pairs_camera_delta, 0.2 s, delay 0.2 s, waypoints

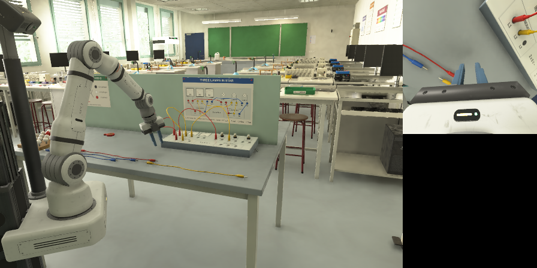R -217 41 1425, 23 87 43, 85 -40 34, 24. Base. Camera 525, -3 -96 -29

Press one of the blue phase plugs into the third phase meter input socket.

position x=-60 y=+7 z=-19 rotation rx=-20.3 ry=-8.6 rz=-15.6
